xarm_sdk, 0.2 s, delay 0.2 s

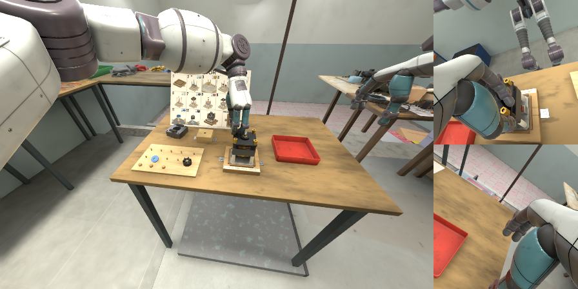R 727 -449 219, -1 0 -100, 100 -5 -1, 90, tips 22 3 153, 34 113 155, 9 113 154. L 734 -26 139, 0 2 -100, 94 35 1, 16, tips 21 -39 153, 34 -76 155, 9 -76 154. Base. Head 4 38. Camera 266 7 418, 79 6 -61, 7 -100 0
right.set_servo_cartesian([727.2, -448.9, 219.4, -179.5, 0.1, 87.0])
right.set_gripper_position(641)
right.move_thumb(21.6, 2.9, 153.3)
right.move_index(33.9, 113.2, 154.7)
right.move_middle(9.4, 112.9, 154.3)
left.set_servo_cartesian([733.7, -26.1, 138.8, 179.5, -0.9, 110.3])
left.set_gripper_position(114)
left.move_thumb(21.2, -39.4, 153.5)
left.move_index(33.8, -75.9, 154.7)
left.move_middle(9.1, -75.6, 154.2)
base.move(0.0, 0.0, 0.0)
head.move(4.3, 37.9)

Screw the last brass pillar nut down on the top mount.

right.set_servo_cartesian([726.6, -449.0, 219.4, -179.5, 0.1, 87.0])
right.set_gripper_position(644)
right.move_thumb(21.6, 2.5, 153.2)
right.move_index(33.8, 113.5, 154.7)
right.move_middle(9.4, 113.1, 154.3)
left.set_servo_cartesian([730.4, -24.6, 139.7, 179.7, -0.4, 162.1])
left.set_gripper_position(117)
left.move_thumb(21.2, -39.3, 153.0)
left.move_middle(8.7, -76.9, 154.4)
base.move(-0.2, 0.0, 0.0)
